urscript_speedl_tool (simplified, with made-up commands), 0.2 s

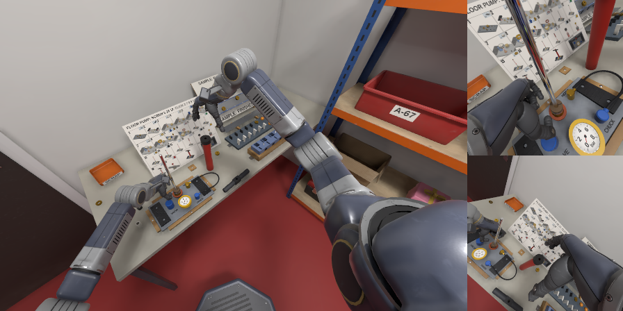R -87 370 491, 0 100 0, -82 0 58, 96, tips 15 -13 123, 24 106 124, 6 107 125, -10 40 66, -21 39 60. L -282 679 408, 32 94 12, 35 0 -94, 24, tips 17 -20 107, 17 -74 108, 6 -44 75, -10 -40 66, -22 -39 60. Base. Camera 1499, 0 74 67, 100 0 0

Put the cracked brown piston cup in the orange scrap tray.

right: speedl(in_tool([0.000, 0.000, 0.000, 0.00, 0.00, 0.00]), a=5)
right: rq_move(0)
right: set_thumb([0.000, 0.000, 0.000])
right: set_index([0.000, 0.000, 0.000])
right: set_middle([0.000, 0.000, 0.000])
right: set_ring([0.000, 0.000, 0.000])
right: set_little([0.000, 0.000, 0.000])
left: speedl(in_tool([0.040, 0.002, 0.035, 0.00, 0.00, 0.00]), a=5)
left: rq_move(192)
left: set_thumb([0.000, 0.000, 0.000])
left: set_index([0.000, 0.000, 0.000])
left: set_middle([0.000, 0.000, 0.000])
left: set_ring([0.000, 0.000, 0.000])
left: set_little([0.000, 0.000, 0.000])
set_base([0.000, 0.000, 0.00])
